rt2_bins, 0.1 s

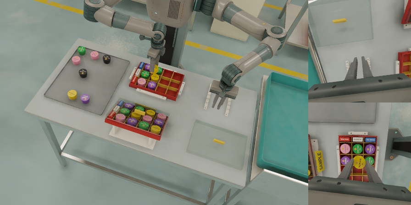R 472 52 108, 0 0 -100, -99 11 0, 46. L 596 448 102, 0 0 -100, 2 -100 0, 17. Base. Camera 1521 318 1277, -57 -13 -81, -33 94 8

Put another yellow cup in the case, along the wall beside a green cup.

0 119 141 124 128 128 134 166 128 128 128 128 128 128 221 128 128 128
